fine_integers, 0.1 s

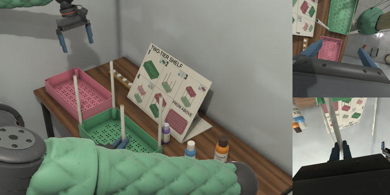R 554 69 924, 93 36 0, -36 93 0, 12. L 619 457 1127, 0 -30 -95, -100 0 0, 110. Base. Camera -27 -769 1879, 51 62 -60, 78 -63 0
55425,6909,92365,-2889,15555,2846,1152,61943,45718,112669,20611,-20540,3177,11000,0,0,0

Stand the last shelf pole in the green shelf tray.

55459,6909,91936,-2890,15537,2859,0,61929,45726,112666,20615,-20544,3166,11000,2,-3,-2
